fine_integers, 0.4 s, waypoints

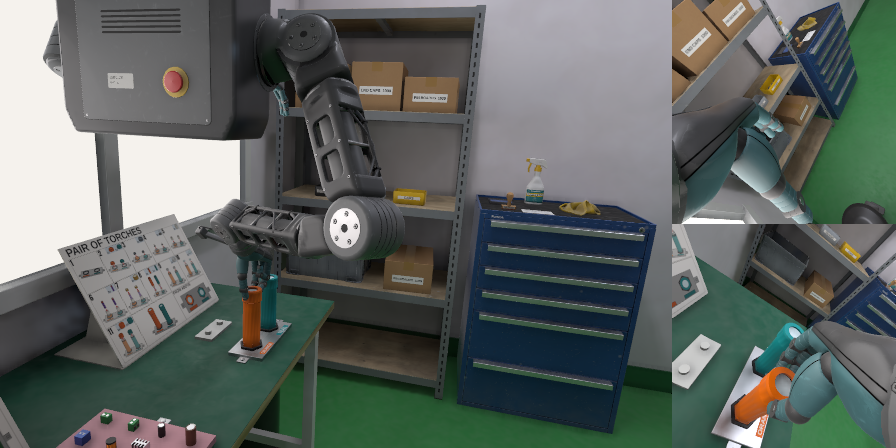R 189 -63 155, 0 1 -100, 100 -9 0, 39, tips 15 19 124, 24 72 126, 5 73 125, -10 43 56. L 680 99 588, 0 1 -100, -82 58 0, 96, tips 15 12 123, 21 -106 124, 4 -106 125, -13 -107 122. Base. Camera -742 -505 563, 94 24 -22, 26 -97 4
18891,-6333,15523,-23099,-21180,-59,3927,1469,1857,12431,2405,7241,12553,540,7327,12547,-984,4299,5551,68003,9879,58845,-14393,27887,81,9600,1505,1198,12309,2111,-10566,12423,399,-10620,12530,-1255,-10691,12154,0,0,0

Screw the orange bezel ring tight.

18750,-6578,15523,-28986,-12140,-97,2540,1862,5434,11317,2173,5431,12123,526,5515,11924,-983,4302,5544,68026,9867,58789,-14534,27794,69,9600,1503,1197,12309,2112,-10565,12424,399,-10619,12530,-1257,-10691,12154,2,1,-10
